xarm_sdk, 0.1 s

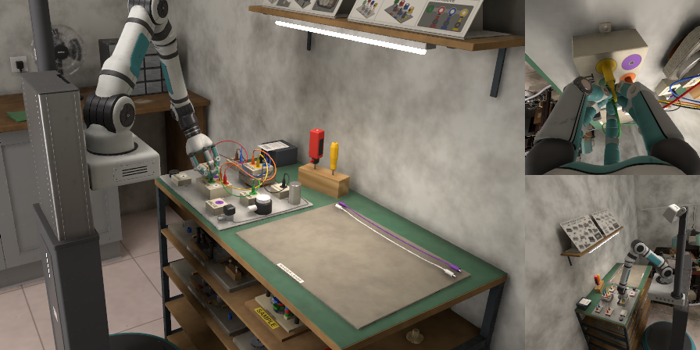R 446 131 87, 23 -44 -87, 50 -72 49, 5, tips 0 -10 141, 9 -4 145, 7 7 144, -8 9 144, -11 -4 146. Base. Camera -353 -1459 817, 50 78 -38, 85 -53 2
arm.set_servo_cartesian([446.3, 130.9, 86.7, 150.4, 3.3, 32.8])
arm.set_gripper_position(28)
arm.move_thumb(0.0, -10.5, 140.7)
arm.move_index(9.0, -4.4, 145.4)
arm.move_middle(7.0, 6.6, 144.2)
arm.move_ring(-8.0, 8.7, 144.1)
arm.move_little(-10.9, -4.2, 146.3)
base.move(0.0, 0.0, 0.0)

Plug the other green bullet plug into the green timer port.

arm.set_servo_cartesian([445.5, 131.0, 78.1, 150.5, 3.3, 32.9])
arm.set_gripper_position(177)
arm.move_thumb(0.0, 11.7, 122.5)
arm.move_index(-31.8, 10.7, 100.5)
arm.move_middle(-19.2, -26.2, 102.2)
arm.move_ring(17.4, -24.3, 104.0)
arm.move_little(32.0, 10.2, 100.2)
